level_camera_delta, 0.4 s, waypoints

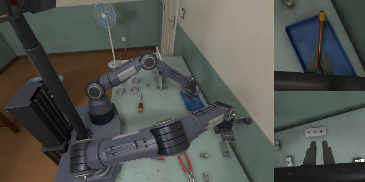R 407 685 368, 38 92 -5, -15 1 -99, 13. L 361 773 769, 31 84 44, 90 -11 -43, 7. Base. Camera 835, -4 67 74, 100 6 0

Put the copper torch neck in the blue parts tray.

L493530486500500500493 B500500500
